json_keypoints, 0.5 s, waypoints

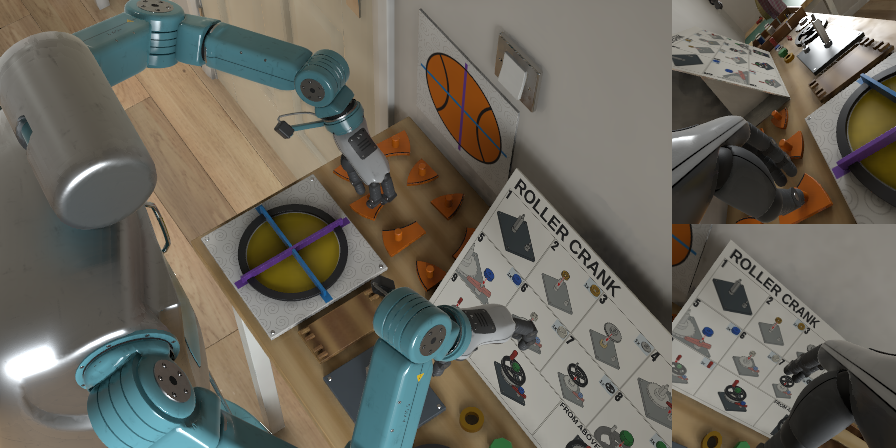R 476 -263 234, 0 0 -100, 100 0 0, 96, tips 15 -12 123, 21 106 124, 4 106 125. L 480 133 48, 1 0 -100, -37 93 0, 14, tips 15 -33 124, 21 -62 126, 4 -61 126. Camera 130 -782 1576, 16 49 -86, 93 -37 -4
{"right": {"points": [475.7, -262.9, 354.4, 417.7, -263.1, 234.4, 533.7, -263.1, 234.4], "thumb": [15.0, -12.0, 123.1], "index": [21.2, 105.6, 124.3], "middle": [4.0, 106.3, 125.3]}, "left": {"points": [479.1, 132.8, 167.7, 473.5, 149.0, 47.7, 486.0, 117.5, 47.6], "thumb": [14.6, -32.6, 124.1], "index": [21.2, -61.8, 125.8], "middle": [4.1, -61.3, 125.5]}}

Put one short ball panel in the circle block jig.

{"right": {"points": [475.8, -263.1, 354.3, 417.8, -263.2, 234.3, 533.8, -263.1, 234.3]}, "left": {"points": [588.5, 158.6, 163.7, 579.5, 173.4, 43.7, 596.9, 144.5, 43.6], "thumb": [14.6, -32.7, 124.1], "index": [21.2, -61.0, 125.8], "middle": [4.1, -61.1, 125.5]}}
